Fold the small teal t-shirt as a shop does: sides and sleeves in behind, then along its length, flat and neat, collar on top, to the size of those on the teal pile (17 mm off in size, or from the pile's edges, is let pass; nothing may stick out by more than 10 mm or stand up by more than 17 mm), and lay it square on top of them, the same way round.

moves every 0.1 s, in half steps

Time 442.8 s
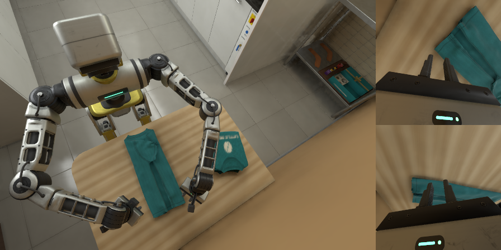C564 R479720249518597515422505562025e400665265 L533722259482596479419498558031e550660342

R529512459504526498500 L492506494498530502500
R533510465504526498500 L494508494498530500500
R535510471504526498500 L492508492498528500500
R535512477506524498503 L490506492498526502500
R538512483504524498500 L490506492498526500500
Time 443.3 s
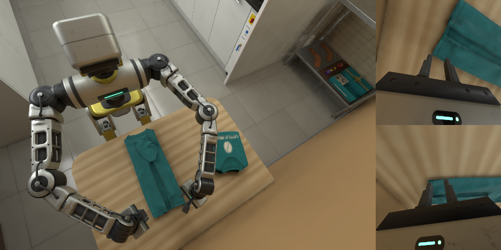C564 R487722241523596516437502578028e411667266 L531724257477596482435498576031e547663339

R540512491504524498500 L490508494498526500500
R538512497504522498500 L488506494498524502500
R538512505504520498500 L488506494498522502500
R536512511502518498500 L490506494498520500500
R522506507502510500500 L494504496
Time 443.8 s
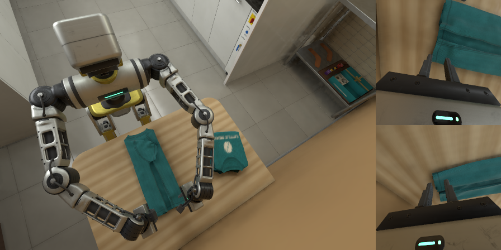C564 R498726241528595514455500589028e420669269 L528726256472595486455500589031e542665335

R508502502500504500500
L500500500500500500500
hold
hold
hold
R500504500 L500506500
